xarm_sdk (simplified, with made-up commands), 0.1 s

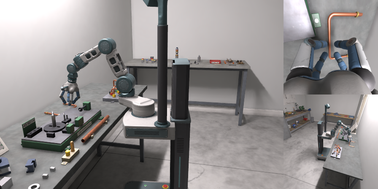R 616 -162 73, 27 -8 -96, 48 -85 21, 36, tips 0 -28 157, 28 0 157, 0 28 157, -28 0 158. Base. Camera -96 1363 606, 12 -95 -29, -99 -11 -2
arm.set_servo_cartesian([615.6, -162.1, 73.3, 167.9, -11.0, 31.8])
arm.set_gripper_position(191)
arm.move_thumb(0.0, -27.5, 157.5)
arm.move_index(28.0, 0.0, 157.2)
arm.move_middle(0.0, 27.6, 157.1)
arm.move_ring(-27.5, 0.0, 157.7)
base.move(0.0, 0.0, 0.0)

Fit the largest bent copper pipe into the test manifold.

arm.set_servo_cartesian([626.2, -163.5, 49.3, 176.5, -3.4, 30.7])
arm.move_index(27.9, 0.0, 157.1)
arm.move_middle(0.0, 28.0, 157.2)
arm.move_ring(-27.9, 0.0, 157.3)
